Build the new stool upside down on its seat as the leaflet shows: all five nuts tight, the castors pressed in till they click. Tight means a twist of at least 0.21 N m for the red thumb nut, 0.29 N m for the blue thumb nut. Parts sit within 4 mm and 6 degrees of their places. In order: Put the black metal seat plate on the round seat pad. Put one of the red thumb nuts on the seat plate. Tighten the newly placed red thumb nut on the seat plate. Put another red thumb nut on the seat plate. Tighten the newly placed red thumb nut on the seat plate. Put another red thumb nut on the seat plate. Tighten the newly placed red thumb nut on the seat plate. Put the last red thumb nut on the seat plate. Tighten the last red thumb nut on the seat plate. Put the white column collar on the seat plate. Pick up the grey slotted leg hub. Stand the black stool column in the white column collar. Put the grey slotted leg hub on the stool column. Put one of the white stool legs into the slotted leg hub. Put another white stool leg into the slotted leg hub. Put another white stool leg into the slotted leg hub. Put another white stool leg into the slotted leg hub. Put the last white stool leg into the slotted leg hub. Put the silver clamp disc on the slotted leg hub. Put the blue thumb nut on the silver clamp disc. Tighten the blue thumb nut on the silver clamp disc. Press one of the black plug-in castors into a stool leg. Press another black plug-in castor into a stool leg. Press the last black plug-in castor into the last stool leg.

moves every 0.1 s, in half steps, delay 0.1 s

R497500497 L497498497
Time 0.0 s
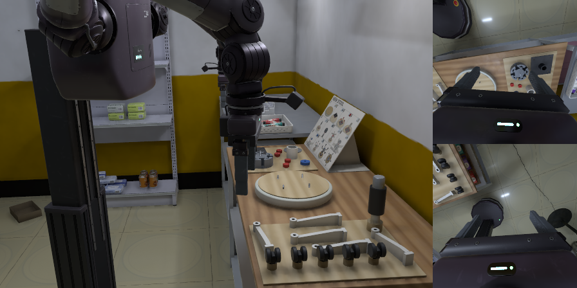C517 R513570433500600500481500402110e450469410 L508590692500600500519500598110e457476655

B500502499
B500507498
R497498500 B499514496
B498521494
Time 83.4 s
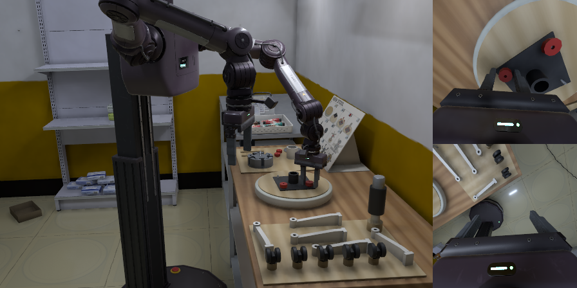C517 R514587515500600500462500408110e447485505 L585655620500600500419500559040e553535666

hold
hold
L499498501
L499498501500492500500
L499498501500452500500
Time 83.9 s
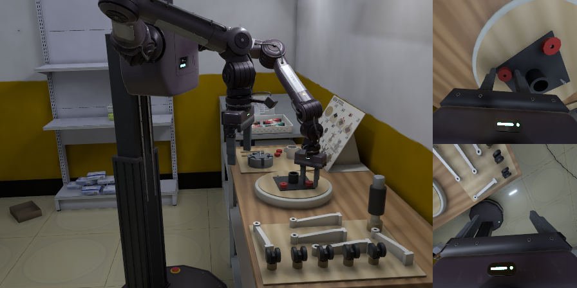C517 R514587515500600500462500408110e447485505 L585655620500600500419500559040e553535666

L497498503500410500500
L497498503500394500500
L497498503500392500500
L500498503500390500500
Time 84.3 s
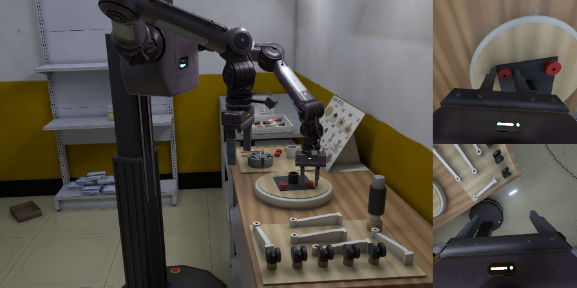C517 R514587515500600500462500408110e447485505 L585655620500600500400500506040e552539669

L500498503500390500500
L499498501500390500500
L497498503500390500500
L497500503500390500500
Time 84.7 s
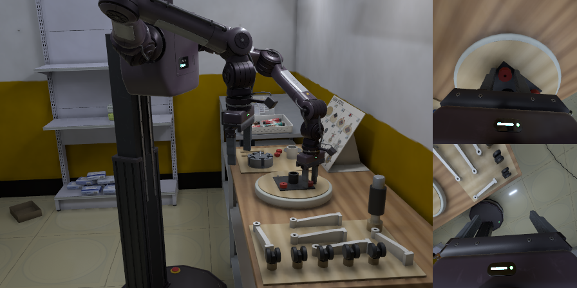C517 R514587515500600500462500408110e447485505 L585655620500600500429500429040e550544672

L497500503501390499500
L499498501501390499500
L499498501500390500500
L497498503500390500500
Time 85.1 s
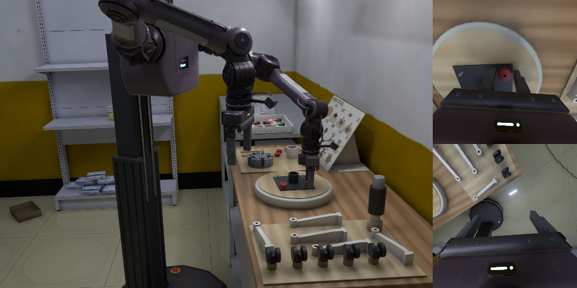C517 R514587515500600500462500408110e447485505 L585655620500600500506500400040e548550674

L497500503500390500500
L499500501500390500500
L497498500500390500500e491514494
L497498500500390500500
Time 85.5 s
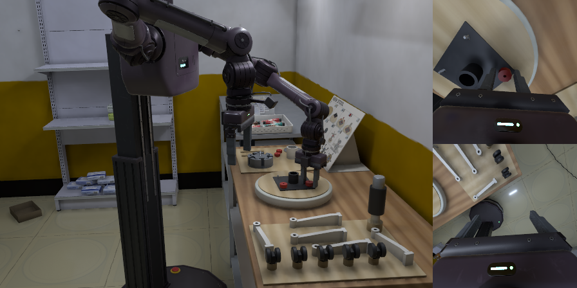C517 R514587515500600500462500408110e447485505 L585655620500600500579500438040e545555675

L499498501500390500500
L497498503500390500500
L497498503500390500500
L497500503500392500500
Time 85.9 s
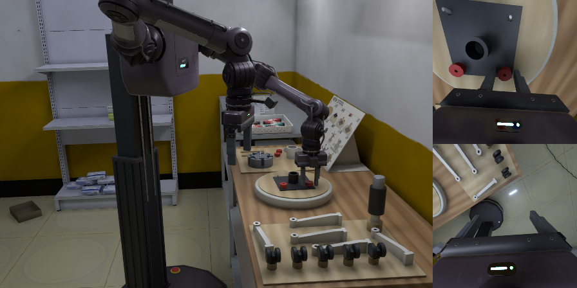C517 R514587515500600500462500408110e447485505 L585655620500600500598500518040e542559676

L499500501500392500500
L499498501500390500500
L499498501500390500500
L497498503500390500500
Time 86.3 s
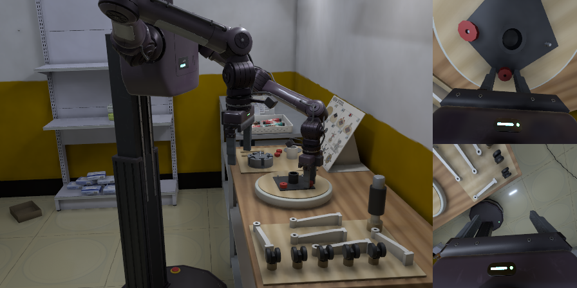C517 R514587515500600500462500408110e447485505 L585655620500600500552500585040e539564676

L497498503500398500460
L497498503500438500500
L499498501500478500500
hold
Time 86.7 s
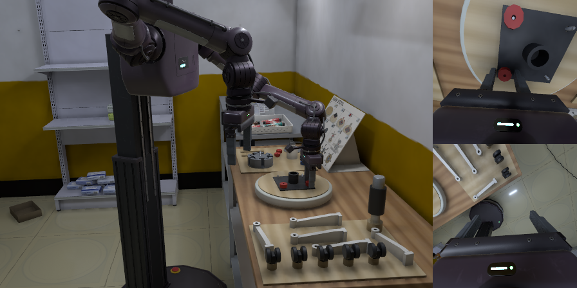C517 R514587515500600500462500408110e447485505 L585655620499600500486500599040e536568675

hold
hold
hold
hold
L499500501499548499500
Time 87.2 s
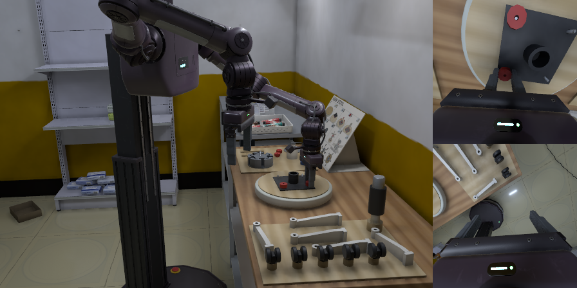C517 R514587515500600500462500408110e447485505 L585655620499600500484500599027e536568675

L499500501499594499500
L499500501499608499500e521474501
L499500501499610499500
L499500501499610499500
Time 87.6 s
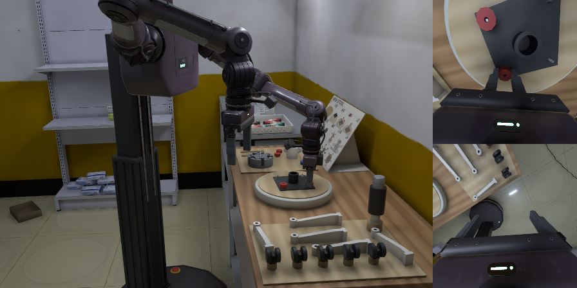C517 R514587515500600500462500408110e447485505 L585655620500600500539500592027e539564675

L499500501497610500500
L499500501497610500500
L499500501497610500500
L499500501499610501500
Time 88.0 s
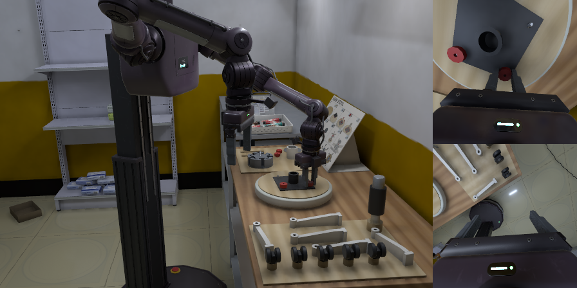C517 R514587515500600500462500408110e447485505 L585655620500600500595500531027e542560676

L499500501499610501500
L499500501499610501500
L499500501499610501500
L499500501499610501500
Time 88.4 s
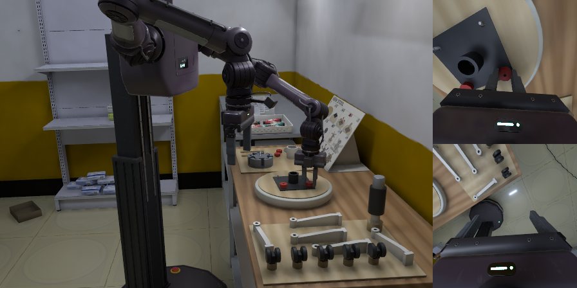C517 R514587515500600500462500408110e447485505 L585655620500600500586500450027e545555675

L499500501500610503500
L499500501501610501500
L499500501501610501500e511472480
L499500501501610501500
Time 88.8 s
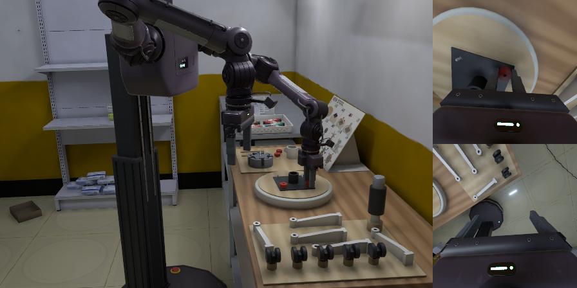C517 R514587515500600500462500408110e447485505 L585655620500600500520500402027e547551674

L499500501501610501500
L499500501500610500500
L499500501500610500500
L499500501501610499500
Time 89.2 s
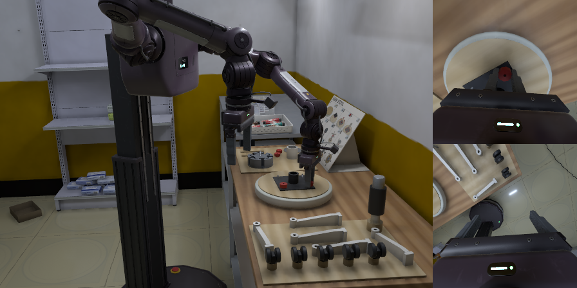C517 R514587515500600500462500408110e447485505 L585655620500600500440500420027e550545672

L499500501501612499500
L499500501501612499500
L499500501501610499500
L499500501500610500500
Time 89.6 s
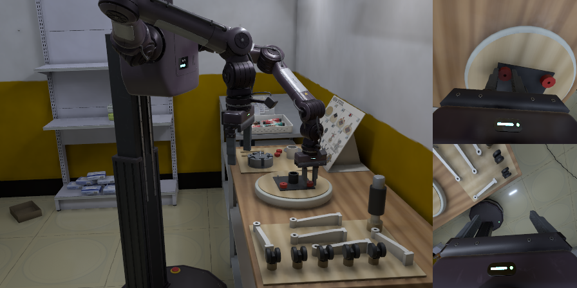C517 R514587515500600500462500408110e447485505 L585655621500600500400500493027e552540669

L499500501500602500513
L499500501500562500500
L499500501500522500500
hold
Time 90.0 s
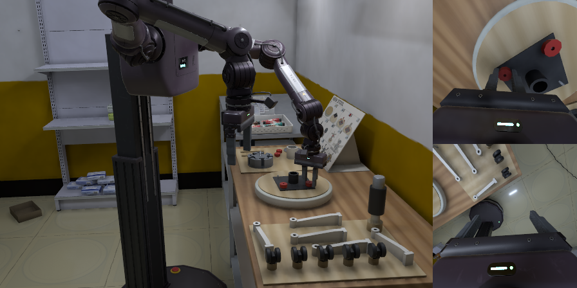C517 R514587515500600500462500408110e447485505 L585655620500600500418500558027e553535666

hold
hold
hold
hold
L497498503499452499500
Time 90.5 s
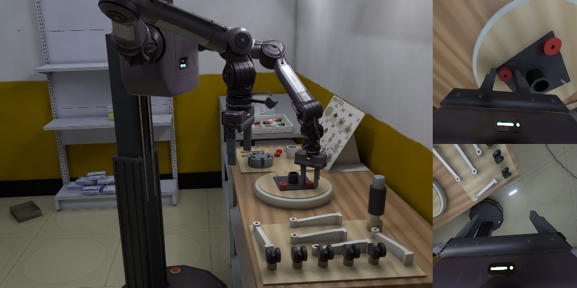C517 R514587515500600500462500408110e447485505 L585656620500600500419500559040e553535666

L497498503499406499500
L499498504500390500500
L500498503500390500500
L500500503500390500500
